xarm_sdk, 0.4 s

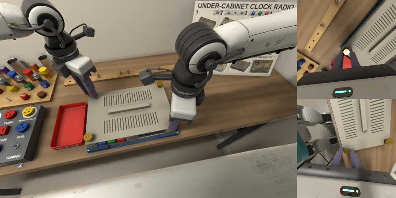R 306 -122 85, 0 0 -100, 94 -34 0, 31. L 469 152 85, 0 0 -100, -64 -77 0, 23. Base. Head -10 55. Camera 141 -12 464, 56 -10 -82, -17 -99 0
right.set_servo_cartesian([305.5, -121.5, 85.0, -180.0, -0.1, 70.0])
right.set_gripper_position(207)
left.set_servo_cartesian([469.1, 152.0, 84.7, -179.9, -0.2, -39.6])
left.set_gripper_position(155)
base.move(0.0, 0.0, 0.0)
head.move(-9.9, 55.1)

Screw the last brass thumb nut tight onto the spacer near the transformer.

right.set_servo_cartesian([305.4, -121.5, 84.7, -180.0, -0.1, 69.8])
right.set_gripper_position(1)
left.set_servo_cartesian([468.2, 152.2, 85.7, -180.2, 0.2, -39.6])
left.set_gripper_position(254)
